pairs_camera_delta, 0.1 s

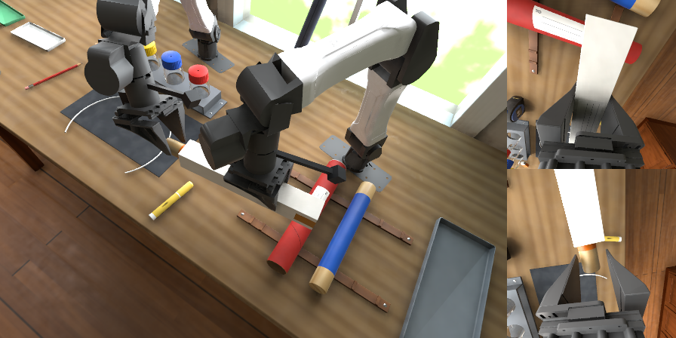R -162 -52 622, 11 80 59, -42 57 -70, 48. L 48 56 590, -3 58 81, -45 72 -53, 44. Camera 646, 8 -55 -83

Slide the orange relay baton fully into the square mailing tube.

R: position x=-1 y=+2 z=-1 rotation rx=-0.9 ry=+0.1 rz=-0.7 | L: position x=+0 y=+0 z=+0 rotation rx=+0.0 ry=-0.1 rz=+0.1 grip=-4
